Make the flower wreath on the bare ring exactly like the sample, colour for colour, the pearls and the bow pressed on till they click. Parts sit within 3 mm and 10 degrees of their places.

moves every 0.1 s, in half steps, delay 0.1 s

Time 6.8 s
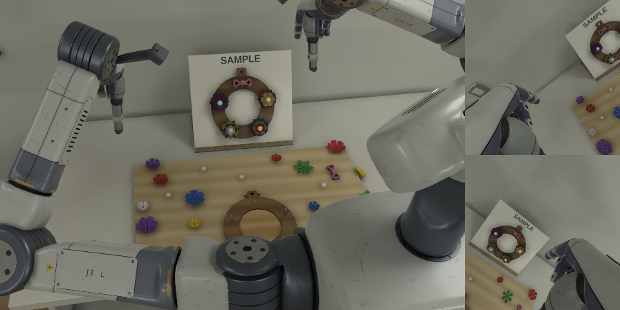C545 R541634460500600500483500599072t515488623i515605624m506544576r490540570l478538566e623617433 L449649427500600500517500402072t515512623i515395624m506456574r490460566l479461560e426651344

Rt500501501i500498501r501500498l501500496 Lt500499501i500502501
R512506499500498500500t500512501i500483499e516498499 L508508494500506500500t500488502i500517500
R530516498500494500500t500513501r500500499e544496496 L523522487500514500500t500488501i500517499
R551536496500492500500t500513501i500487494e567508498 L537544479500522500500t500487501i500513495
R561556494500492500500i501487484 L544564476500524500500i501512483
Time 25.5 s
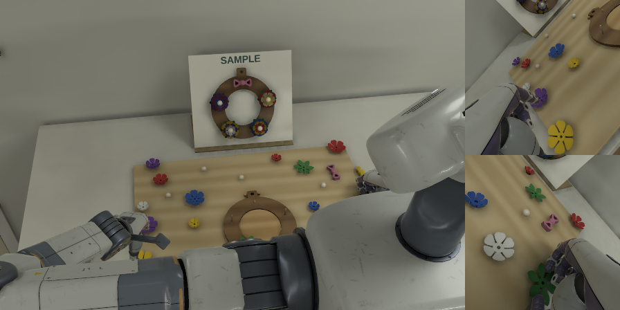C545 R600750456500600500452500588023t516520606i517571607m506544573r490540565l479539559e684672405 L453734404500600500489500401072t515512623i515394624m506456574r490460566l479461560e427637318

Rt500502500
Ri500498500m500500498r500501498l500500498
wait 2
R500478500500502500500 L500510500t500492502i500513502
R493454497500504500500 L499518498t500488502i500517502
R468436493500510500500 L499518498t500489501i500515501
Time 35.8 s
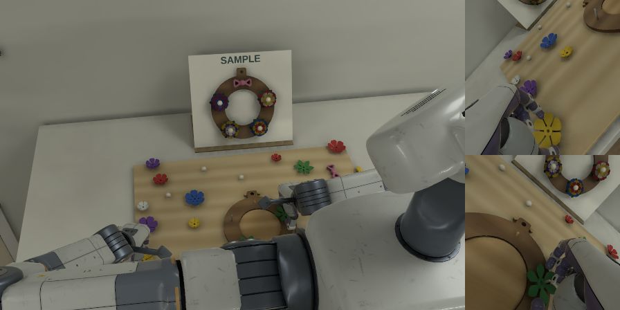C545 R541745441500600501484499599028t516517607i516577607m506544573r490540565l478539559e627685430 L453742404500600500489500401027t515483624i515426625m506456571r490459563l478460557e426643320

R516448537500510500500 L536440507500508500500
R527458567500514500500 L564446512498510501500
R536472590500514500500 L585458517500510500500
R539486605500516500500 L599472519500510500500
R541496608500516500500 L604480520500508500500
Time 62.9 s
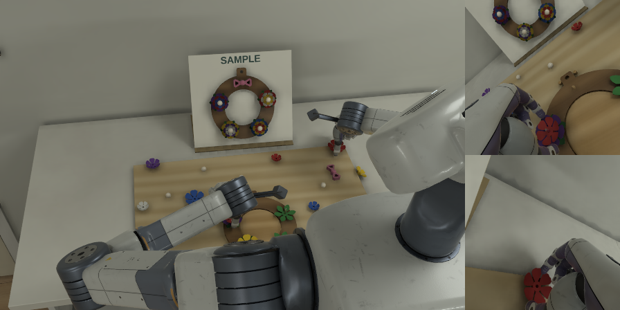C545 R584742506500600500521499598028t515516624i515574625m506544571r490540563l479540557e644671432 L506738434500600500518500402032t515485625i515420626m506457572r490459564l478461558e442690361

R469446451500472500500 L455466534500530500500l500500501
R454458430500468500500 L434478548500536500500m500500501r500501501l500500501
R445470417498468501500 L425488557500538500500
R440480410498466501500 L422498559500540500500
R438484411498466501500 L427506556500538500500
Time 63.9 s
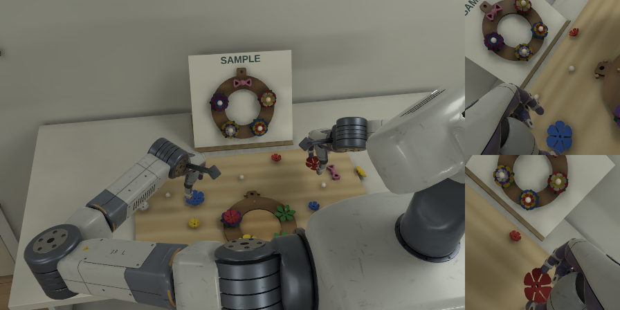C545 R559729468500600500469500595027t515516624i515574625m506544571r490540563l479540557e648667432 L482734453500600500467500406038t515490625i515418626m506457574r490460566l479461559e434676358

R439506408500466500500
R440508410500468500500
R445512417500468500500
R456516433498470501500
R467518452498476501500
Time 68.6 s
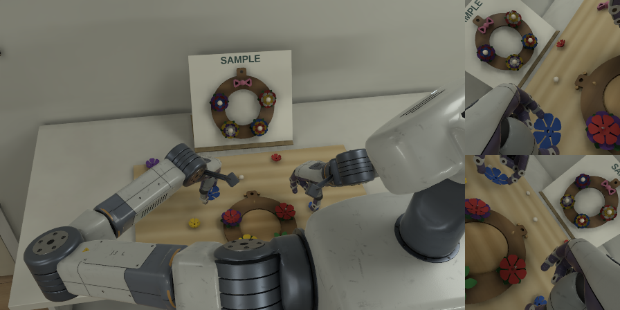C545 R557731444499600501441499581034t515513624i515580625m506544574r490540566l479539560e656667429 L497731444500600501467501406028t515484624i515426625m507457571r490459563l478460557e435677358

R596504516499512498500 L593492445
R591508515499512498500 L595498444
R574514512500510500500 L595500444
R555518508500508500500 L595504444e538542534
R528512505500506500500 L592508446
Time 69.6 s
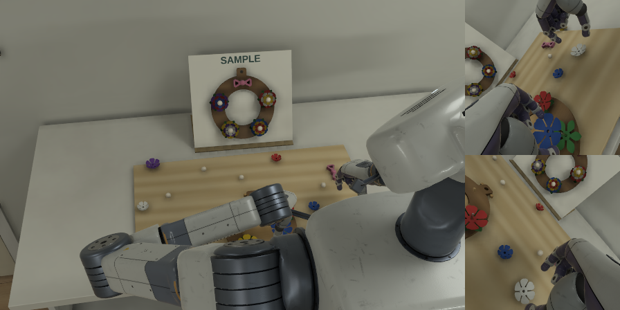C545 R581734448500600500451499587034t515513624i515580625m506544574r490540566l479539560e674665418 L538733419500600500467500406028t515484624i515426625m507457571r490459563l478460557e452697370

hold
hold
hold
R500514500t500501500 L500506500
R502526499t500503500i500497500m500500499r500500499l500500499 L499512498
R502536499i500498500m500500501r500501500l500500499 L499516498
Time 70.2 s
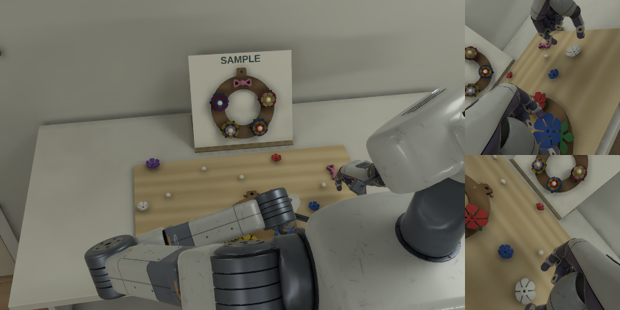C545 R581736447500600500451499587033t515513624i515579625m506544574r490540566l479539560e674666418 L538734419500600500467500406028t515484624i515426625m507457571r490459563l478460557e451697369

R500538500t500503500i500497500m500500499r500500499 L498516501
R500536500t501500500i501500500m500500501r500500501l500500501 L500516500
R500528500t500501500 L500516500
R500520500i500501500 L500516500
R500512500 L500518500
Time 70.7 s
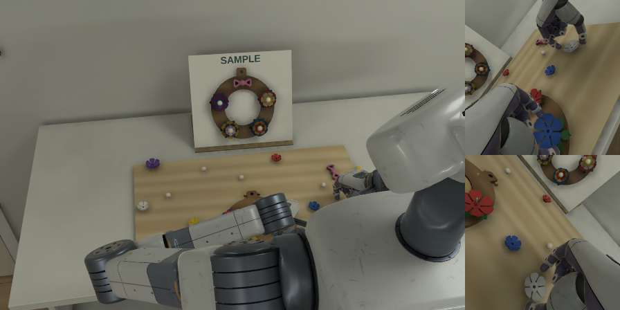C545 R581744447500600500451500587030t515516624i515578625m506544575r490540567l479539560e672670417 L538738419500600500467500406028t515484624i515426625m507457571r490459563l478460557e452699367

R500506500 L500518500
L500518500
L500512500
hold
hold
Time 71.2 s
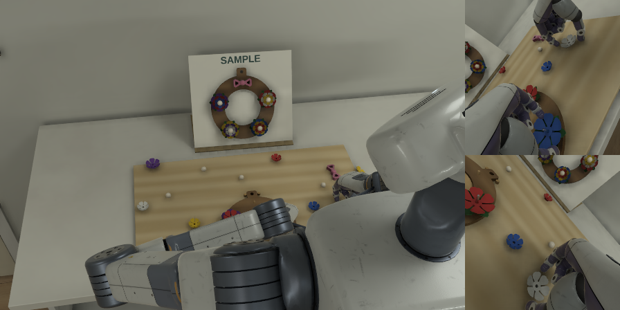C545 R581745447500600500451499587030t515516624i515578625m506544575r490540567l479539560e672671417 L538742419500600500467500406028t515484624i515426625m507457571r490459563l478460557e452700366

Rt500505500i500495500 Lt500498500m500500499r500500499l500500499
Lt500499500i500501500
Rt500505500 Lt500501500i500499500m500500501r500500501l500500501
Rt500504500i500496500 Lt500503500i500496500m500500501r500500501l500500501
Rt500504500i500496500 Lt500504500i500496500
Rt500504500i500496500 Lt500503500i500496500
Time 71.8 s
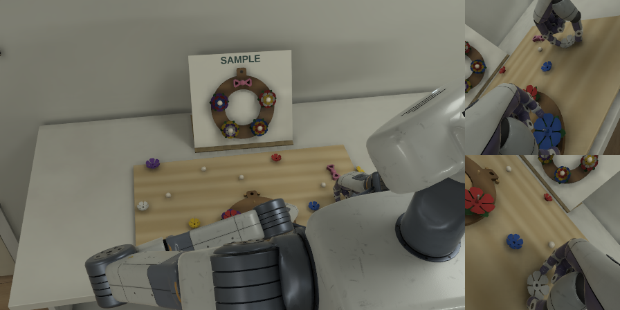C545 R581745447500600500451499587021t515522625i515572625m506544575r490540567l479539560e672671417 L538742419500600500467500406032t515487624i515423625m506457571r490459564l478460558e452700366

Rt500502500i500498500m500500499r500500499l500500499 Lt500501500i500497500m500500501r500500501l501500501
Rt500502499m500500497r500500497l500500498 Lm500500502r500500502
Lm500500502
Rm500500497r500500498l501501498 Ll500501501
Lm500500501
hold
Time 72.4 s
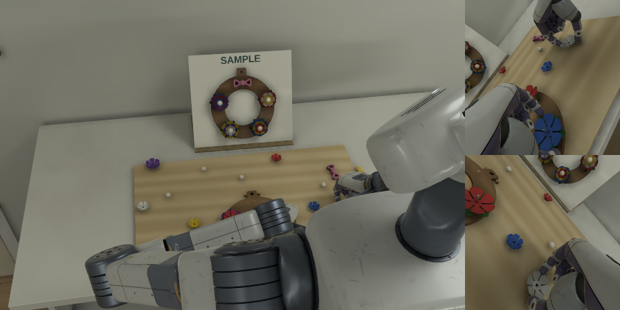C545 R581745447500600500451499587020t515522624i515572626m506544571r490540564l479540557e672671417 L538742419500600500467500406035t515488624i515420625m506457574r491459566l479461559e452700366

hold
L500476500
R500498500 L495454503e491478518
R500480500 L470452523
R497460499500504500500 L440468544
R479442498500510500500r500501499l500500499e485476520 L416480561500498500500
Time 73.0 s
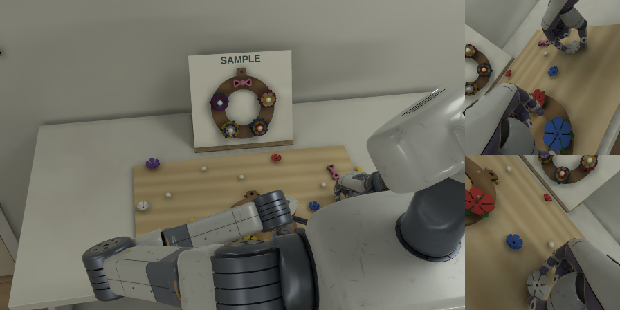C545 R581742447500600500451499587020t515522624i515572626m506544571r490540564l479540557e673669417 L534734422500600500467500406035t515488624i515420625m506457574r491459566l479461559e447693368

R455436492500516500500 L406486565500496500500
R429446489499518498500t500503500i500497499 L403492570
R412464486499518498500 L406494568499498498500
R401480484500518500500 L407496569500498500500
R397490481500520500500 L406496568500496500500
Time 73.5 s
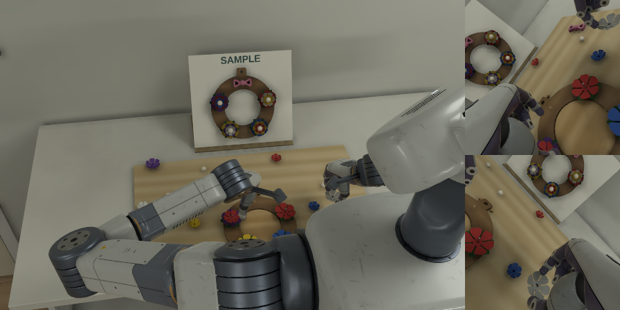C545 R566730445500600500464500593020t515522624i515572625m506544571r490541563l479540556e655669428 L511731439500600500469500405035t515488624i515420625m506457574r491459566l479461559e438682363

R399502480500520500500 L404498569
R403508482500518500500 L404498569
R423516488500516500500 L404500569500496500500
R447522490500514500500 L407500569
R475518495 L407500569
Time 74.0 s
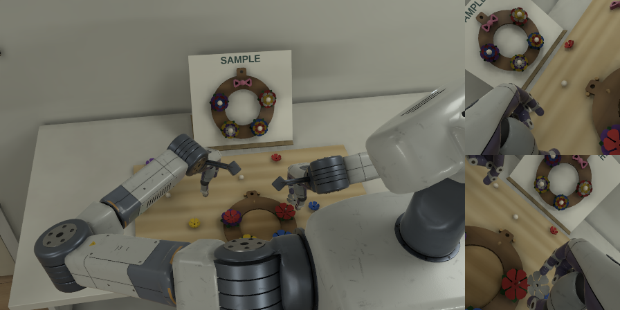C545 R543732441500600500480500598020t515523624i515572625m506544571r490541563l479540556e629676433 L487731456500600499472499404035t515488624i515420625m506457574r491459566l479461559e436677364

L409500568503498501500e504486524
R500500500 L407502567503496501500
L406502568
R500500500 L406506568500496500500
R501500502500502500500 L411508564
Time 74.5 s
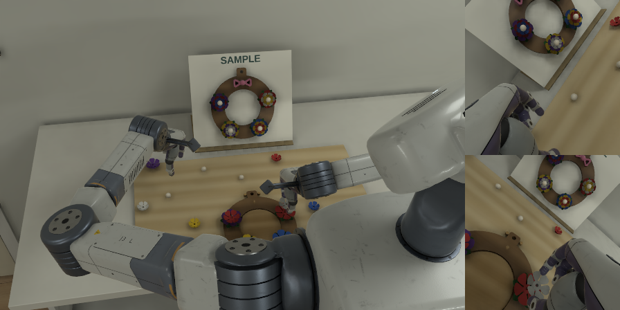C545 R541733440500600500482500598020t515523624i515572625m506544571r490541563l479540556e627677433 L463732473500600500474500404035t515488624i515420625m506457574r491459566l479461559e440675372

L430512553
L452514536501498502500
L474508518
hold
hold
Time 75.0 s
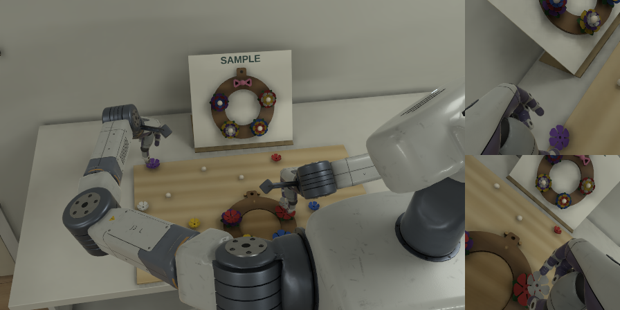C545 R541733441500600500483500598020t515523624i515572625m506544571r490541563l479540556e627677433 L450734483501600500475500403035t515488624i515420625m506457574r491459566l479461559e445676380

hold
L500502500
R500504500 L500508500t500497500i500503500
R500510500 L499520498t500496500m500500498r500500499l500500499
R500514500 L499530498t500497500i500502500m499500500r500501500l501500500
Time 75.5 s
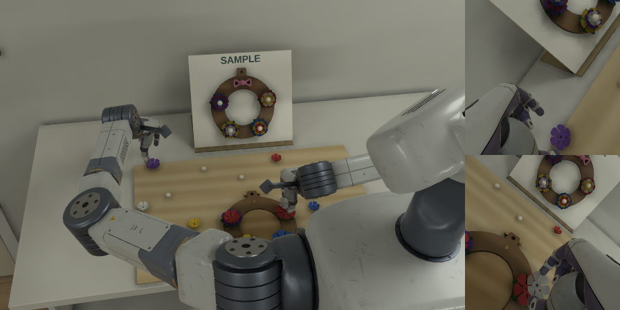C545 R541734440500600500482500598020t515523624i515572625m506544571r490541563l479540556e627677433 L450735483500600500475500403032t515486624i515421625m506457574r491459566l479461559e445677380

R498514501 L499538498t500497500i500502500m500500499r500500499l500500499
R498514501 L500536500t500500501i500500501m500500501r500500501l500500501
R500514500 L500534500
R502516499 L501524502i500499500m500500501
R500518500 L500516500
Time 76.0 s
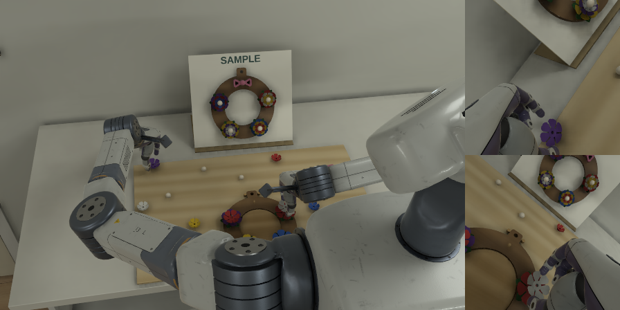C545 R541737441500600500482500598020t515523624i515572625m506544571r490541563l479540556e627679432 L450744483500600500475500403030t515485625i515422626m506457574r491460566l479461560e447681380

R500514500 L500508500
hold
R500502500
hold
hold
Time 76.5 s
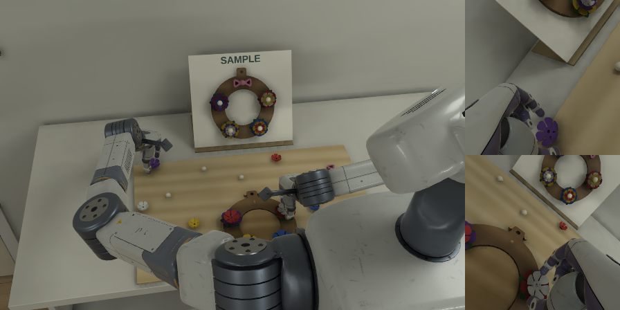C545 R541739441500600500482500598020t515522624i515572625m506544571r490541563l479540556e627680432 L450745483500600500475500403030t515485625i515422625m506457574r491460566l479461560e448681381

Rt500501500i500499500 Lt500494499i500505500
Rt500501500i500500501
Rt500498500i500502500 Lt500495500i500505500
Rt500496500i500504500 Lt500496500i500505500
Lt500497500i500505500
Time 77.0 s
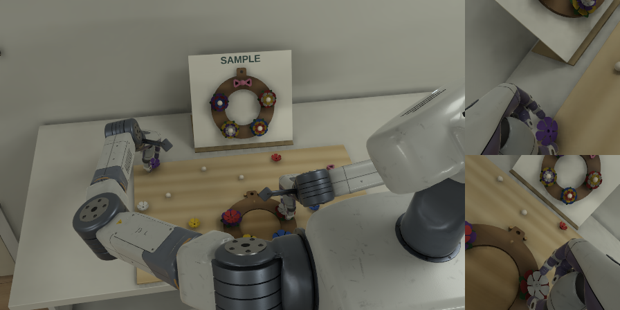C545 R541739440500600500482500598022t515521625i515573625m506544570r490541563l479540556e627680432 L450745483500600500475500403022t515479624i515427625m506457574r491460566l479461560e448681381

Rt500496500 Lt500499500i500502500
Rt500498500m500500501r500500501l500500501 Lt500498499i500503499m500500499r499500499l500500499
Lm500500498r499500498l500500498
Rm500500502r500500502l500500501 Lt500496499i500503499m500500497r500500497
Rm500500502l500500501 Lt500496500l501499498
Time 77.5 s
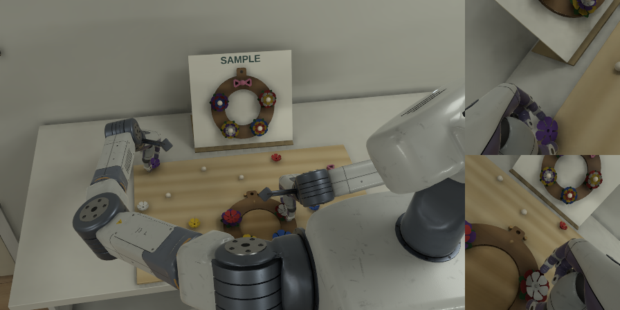C545 R541740441500600500482500598027t515517624i515576625m506544572r490541564l479540557e627680432 L450745483500600500475500403021t515478624i515429625m506457572r490460564l478461558e448681381

Rm500500502l500500501
Ri500501500r500499501l500500501
Rm500500501
R500496500r500499501l500499501 L500496500
R500480500 L502478499500502500500
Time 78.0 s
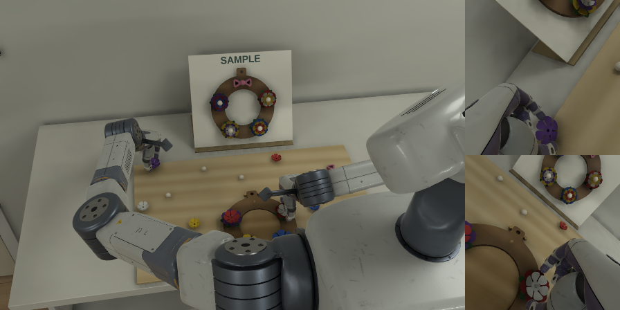C545 R541739441500600500482500598028t515517624i515577625m506543574r490540566l478540559e627680432 L450745483500600500475500403020t515478624i515429625m506457571r490460563l479460557e448681381

R504464502 L505456494500506500500
R527460511 L523444474500512500500
R554466521 L546444451500516500500e458474454
R577480530 L567458432500518500500
R582494531 L577470422500520500500
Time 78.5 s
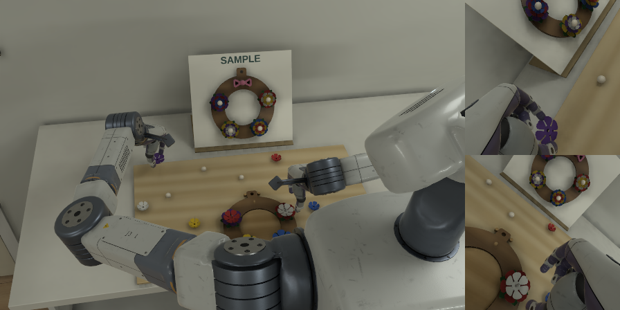C545 R550731444500600500482500598028t515517624i515577625m506543574r490540566l478539559e637674433 L458733475500600501466501406020t515478624i515429625m506457571r490460563l479460557e440676372

R570512527500498500500 L581482417497520499500
R548520520 L581486417497520499500
R524516510 L579492418499520498500
L583496416499520498500
L583498416499520498500
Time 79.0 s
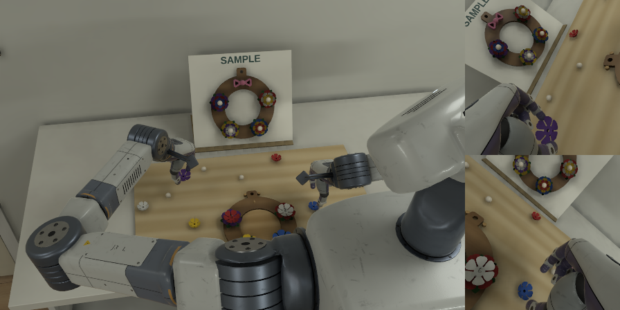C545 R561734449499600500481500598028t515517624i515577625m506543574r490540566l478539559e648673430 L478730454499600500450500413020t515478624i515429625m506457571r490460563l479460557e433674359

L581498417499520498500
L581500417499520498500e489490474
L581502417499520498500e492492479
L581504417499520498500e496498483
L579506418497518499500
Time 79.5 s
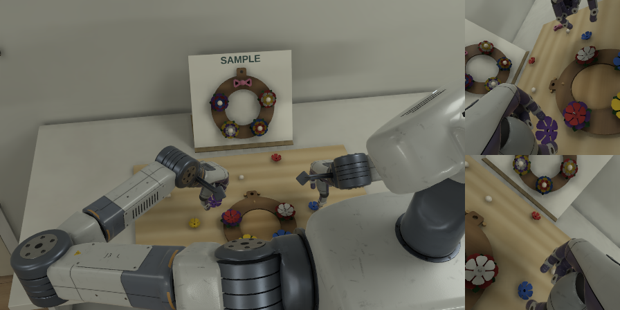C545 R561734448500600500482500598028t515517624i515577625m506543574r490540566l478539559e648673430 L499730433500600500436500423020t515478624i515429625m506457571r490460563l479460557e431672352

L577508422500518500500
L576512423500520500500
L560516439500518500500
L544518458499516498500
L521512478
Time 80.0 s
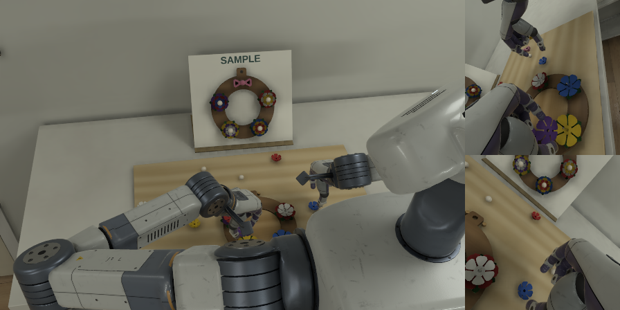C545 R561734448500600500482500598028t515517624i515577625m506543574r490540566l478539559e648673430 L515733416500600500425500434020t515478624i515429625m506457571r490460563l479460557e432676351

L509506492
hold
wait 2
R500512500t500503500i500498500l501500500 L498504501
R500526500t500504500i500497500m500500498r500501498l501500499 L498510501
R500536500t500503500i500498500m500500501r500501500l501500500 L500514500
